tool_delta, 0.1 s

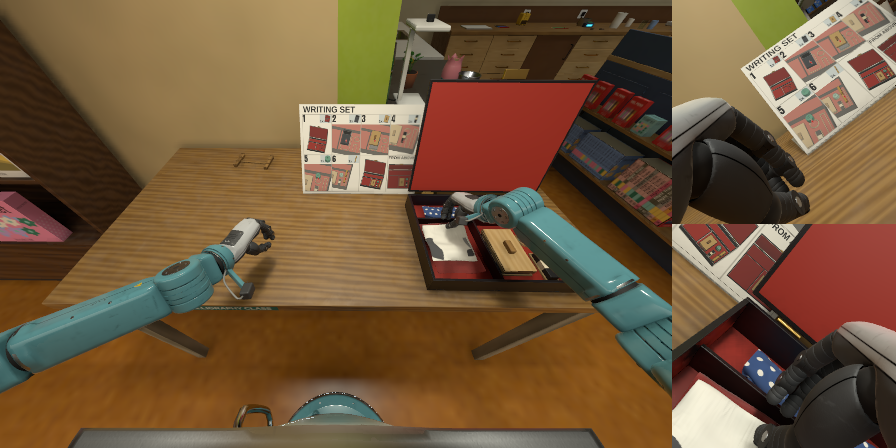R 336 499 454, -7 99 13, 1 -13 99, 18, tips 15 30 124, 21 64 126, 4 63 125. L -173 457 346, 25 85 46, -13 50 -85, 4, tips 15 -37 124, 21 -57 126, 4 -56 125. Base. Head 0 49. Camera 1363, 0 75 66, 100 0 0

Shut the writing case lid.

R500513503484500499501t500499500i500500500m500500500 L500500500500500500499t500500500i500500500m500499500
